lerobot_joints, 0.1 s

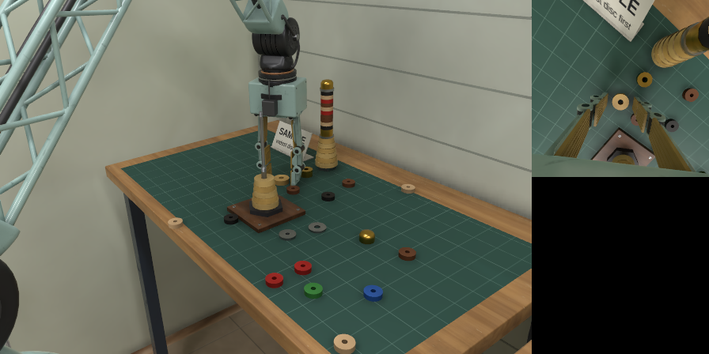R joints 62 44 93 0 44 -3, 421 -737 826, 0 0 -100, -86 -51 0, 63. Torso joints 8. Camera -501 -74 1343, 75 -50 -42, -57 -82 -4
{"j1.pos": 62.0, "j2.pos": 43.6, "j3.pos": 93.0, "j4.pos": -0.2, "j5.pos": 43.6, "j6.pos": -2.8, "grip.pos": 36, "t1.pos": 7.7}

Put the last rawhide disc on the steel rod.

{"j1.pos": 62.0, "j2.pos": 43.6, "j3.pos": 93.0, "j4.pos": -0.2, "j5.pos": 43.6, "j6.pos": -2.8, "grip.pos": 15, "t1.pos": 7.7}
